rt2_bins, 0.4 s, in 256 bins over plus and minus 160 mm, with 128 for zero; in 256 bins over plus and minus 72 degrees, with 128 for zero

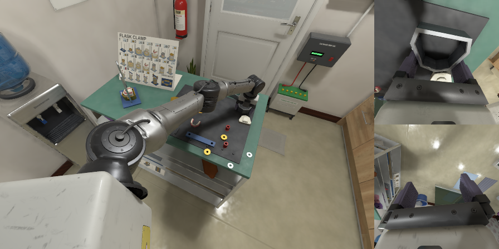R 479 -336 299, 0 0 -100, 0 -100 0, 94. L 572 637 33, 0 0 -100, 84 -54 0, 75. Base. Head 83 53. Camera 169 74 676, 7 60 -80, 99 -12 0

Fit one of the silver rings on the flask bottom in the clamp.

0 128 128 128 128 128 128 0 102 129 166 128 128 125 78 128 128 128 128 128
